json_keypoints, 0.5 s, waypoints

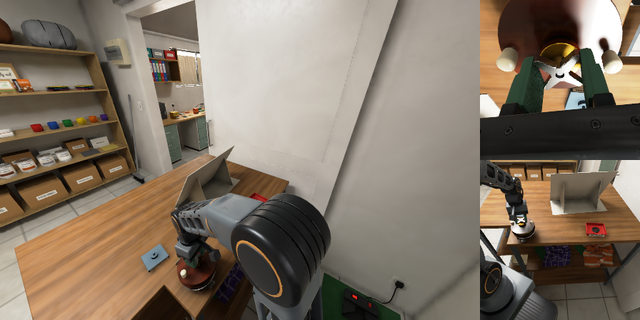R 414 115 958, -1 -1 -100, -66 75 0, 40. Base. Camera 46 126 1511, 80 -39 -46, -44 -90 1
{"arm": {"points": [414.6, 115.9, 1077.8, 433.8, 92.4, 957.9, 394.0, 137.6, 957.8]}, "base": [0.0, 0.0, 0.000]}

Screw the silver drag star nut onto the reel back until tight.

{"arm": {"points": [415.2, 117.5, 1077.7, 440.6, 85.1, 957.8, 387.3, 146.3, 957.5]}}
